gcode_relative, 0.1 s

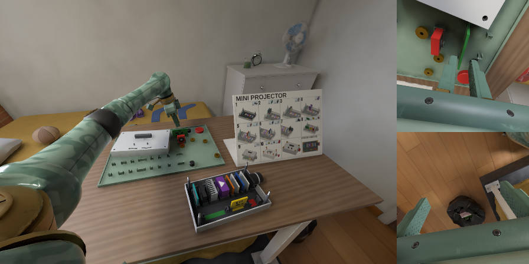R 401 -442 981, 0 0 -100, -56 83 0, 110. L 627 498 898, 19 -17 -97, 66 75 0, 20. Base. Head 36 35. Camera 184 51 1283, 66 47 -58, 58 -81 0

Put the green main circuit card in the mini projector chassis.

T2 G91 G1 X1.2 Y-0.3 Z-8.3
